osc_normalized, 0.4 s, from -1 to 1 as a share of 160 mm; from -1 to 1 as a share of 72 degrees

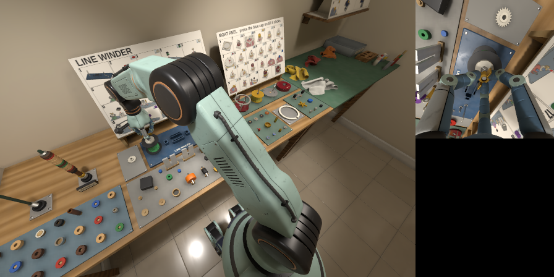R 551 187 129, 0 0 -100, 99 -13 0, 14, tips 0 -17 146, 13 7 146, -12 6 146. Base. Camera 37 170 669, 50 -32 -80, -53 -85 0

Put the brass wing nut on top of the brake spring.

[0.000, 0.000, 0.000, 0.000, 0.000, 0.000, 0.59, 0.000, -0.147, 0.045, 0.147, 0.107, 0.059, -0.141, 0.093, 0.049, 0.000, 0.000, 0.000]
